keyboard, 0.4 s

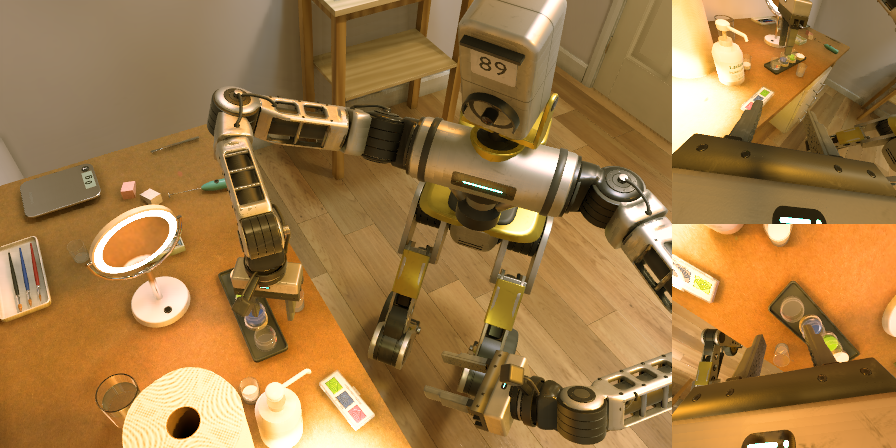R -114 861 559, 0 100 0, -99 0 13, 53. L 166 819 412, -79 39 47, 51 0 86, 58. Base. Camera 1706, 0 75 67, 100 0 0

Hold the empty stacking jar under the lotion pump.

R> a13 f18 s10 q2 L> a14 f6 w10 i4 q13 j9
